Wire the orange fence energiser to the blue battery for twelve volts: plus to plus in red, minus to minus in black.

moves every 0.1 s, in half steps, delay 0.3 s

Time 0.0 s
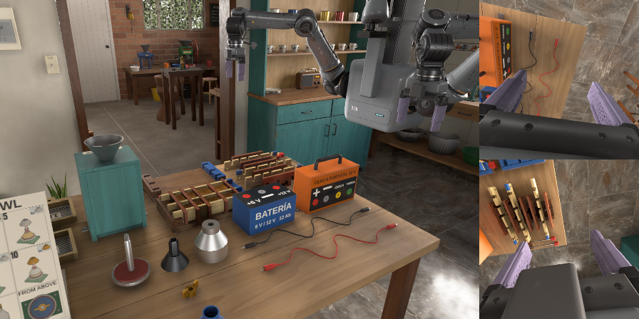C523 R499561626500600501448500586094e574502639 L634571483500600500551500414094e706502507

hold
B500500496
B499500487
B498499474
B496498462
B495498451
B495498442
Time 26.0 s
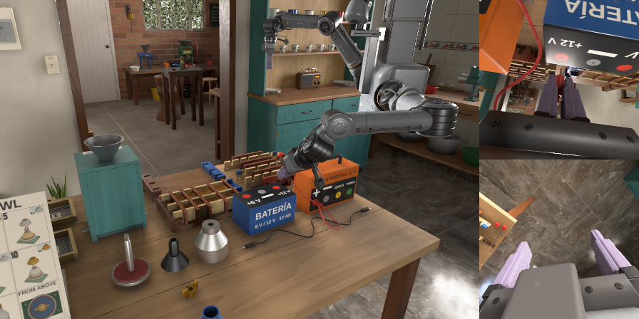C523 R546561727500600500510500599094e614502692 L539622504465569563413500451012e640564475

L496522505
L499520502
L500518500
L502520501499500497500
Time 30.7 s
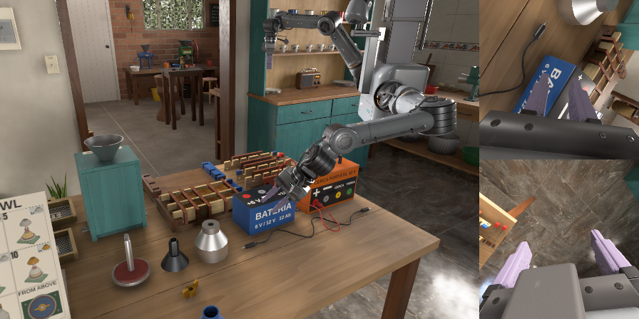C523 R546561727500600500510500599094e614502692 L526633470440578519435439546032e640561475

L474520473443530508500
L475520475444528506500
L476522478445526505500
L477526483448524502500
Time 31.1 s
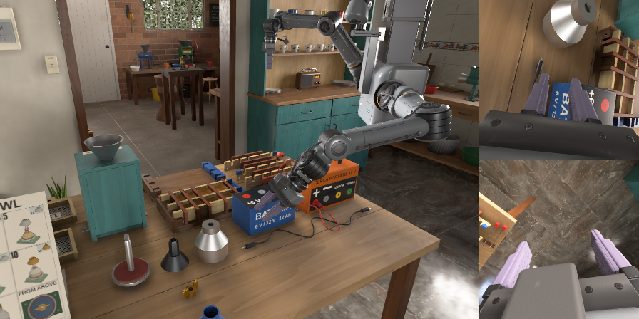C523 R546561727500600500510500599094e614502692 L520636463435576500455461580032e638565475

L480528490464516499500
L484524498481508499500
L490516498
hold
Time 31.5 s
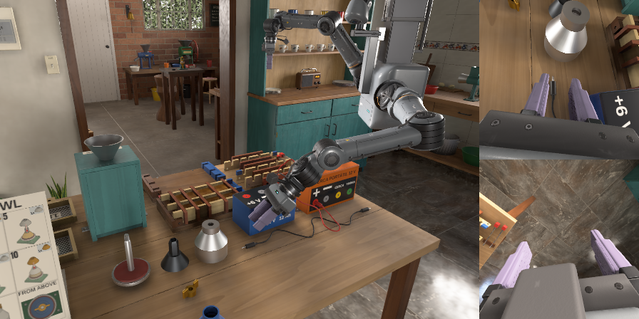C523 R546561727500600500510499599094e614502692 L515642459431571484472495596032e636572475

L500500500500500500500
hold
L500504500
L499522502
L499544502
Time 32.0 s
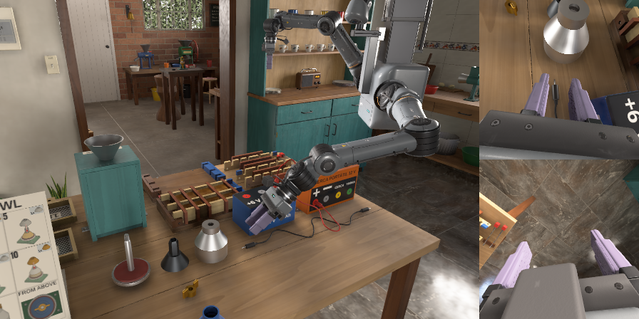C523 R546561727500600500510500599094e614502692 L513644459431570482475500597032e634577476

L499558502
L499558502
L500544500
L500526500
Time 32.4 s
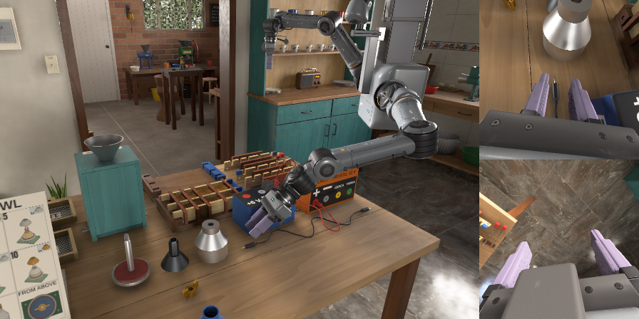C523 R546561727500600500510500599094e614502692 L513649459431570482475500597032e633579477

hold
L500502500
L500500500500502500468
hold
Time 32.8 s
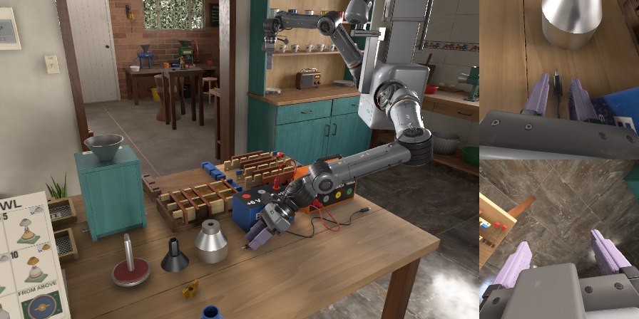C523 R546561727500600500510500599094e615502692 L513659459431570482475500597032e632585478

hold
hold
hold
hold
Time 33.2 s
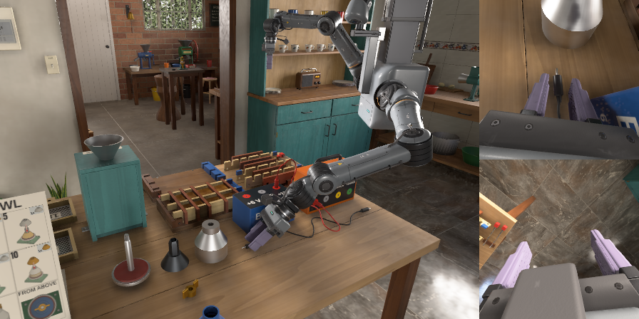C523 R546561727500600500510500599094e614502692 L513659459431570483475500597032e632585478

hold
hold
L499484497
L500466494500498500500
L502438490504496501500
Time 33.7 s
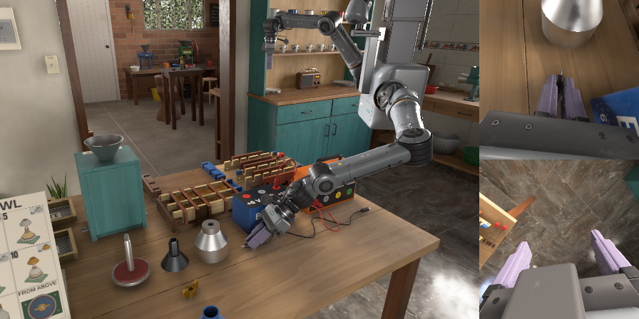C523 R546561727500600500510500599094e614502692 L513659459431570483475500597013e632585478

L505418493513494501500
L508414501530486501500
L509424510544478502500
L508440518549474500500
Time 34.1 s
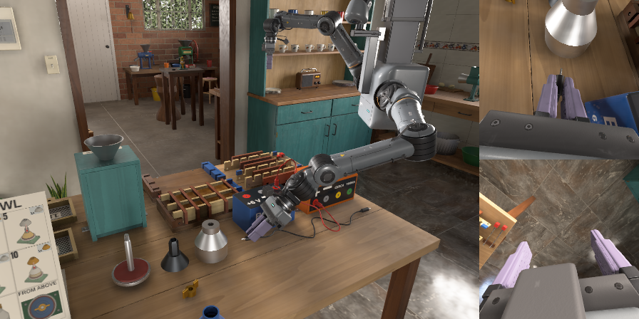C523 R546561727500600500510500599094e614502692 L513649458431570483473498596013e633581477

L509454521552472498500
L510460523553470497500
L512462526553470495500
L512468530552470492500
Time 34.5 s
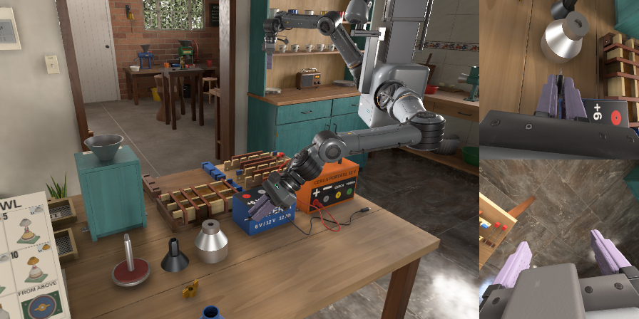C523 R546561727500600500510500599094e614502692 L515634461433574495458467584013e635572476

L511470532551468490500
L512474535552468488500
L512478535550470487500
L514480537549470484500
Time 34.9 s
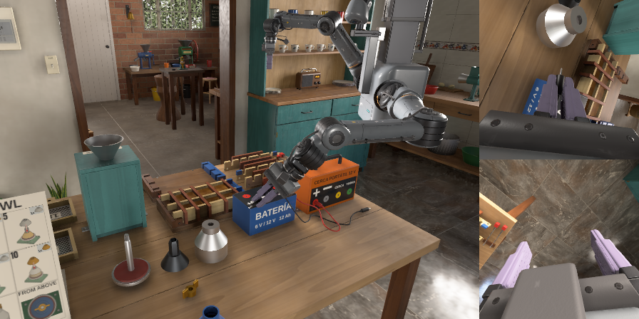C523 R546561727500600500510500599094e614502693 L518626466436576510439442553012e635570475

L514482537550468481500
L514484537549468478500
L515488538547470477500e490506503
L515492538545470477500e492508503
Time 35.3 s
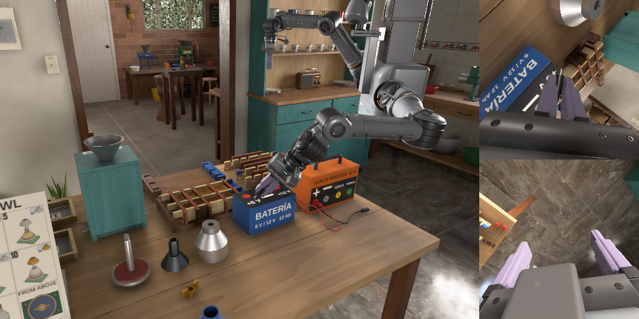C523 R546561727500600500510500599094e614502692 L521621474440577524424437512012e634571476

L514494535546470475500e488512504
L514498537546470470500e485506505
L514496537544470470500e487500501
L514502535539472470500e493500502
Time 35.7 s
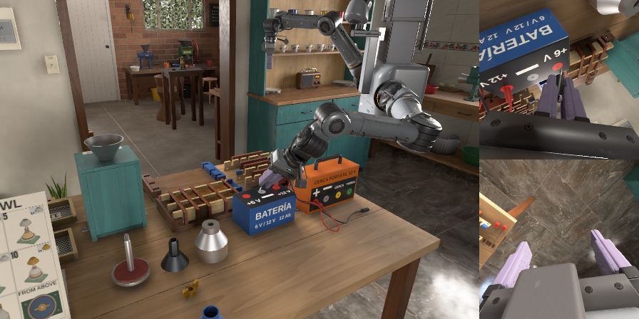C523 R546561727500600500510500599094e615502693 L524618483446575538416454473012e632574476

L514506535537474471500e496498499
L512508530528482478500e503498499
L510510523516490487500
L508506514
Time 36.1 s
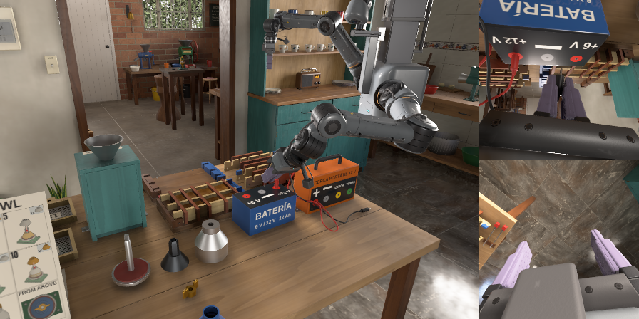C523 R546561727500600500510500599094e615502693 L527618491454573551418487444012e630574477

hold
L500498500500500500500
L498500499
hold
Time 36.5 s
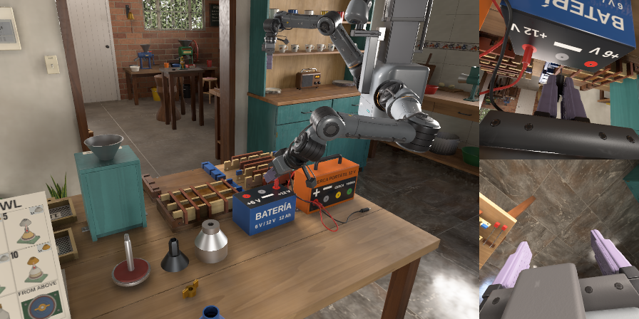C523 R546561727500600500510500599094e614502692 L529620495456571555422500438012e631574477

hold
hold
L492504510
L484512520
L483522521
